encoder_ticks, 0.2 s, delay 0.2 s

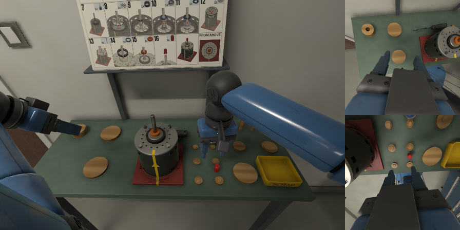R joints -36 8 87 0 -94 33, 411 22 907, 1 0 -100, 4 -100 0, 46. L joints 48 4 103 33 -93 -65, 452 444 1010, 53 -22 -82, -39 -92 0, 66. Torso joints 832. Base. Camera 105 140 1314, 77 -1 -64, -5 -100 -5
1639,2138,3033,2044,976,2429,46,2589,2094,3218,2420,989,1314,66,832,0,0,2048

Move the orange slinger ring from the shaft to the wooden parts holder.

1545,2219,3059,2044,865,2395,46,2589,2094,3218,2420,989,1314,66,832,0,0,2048
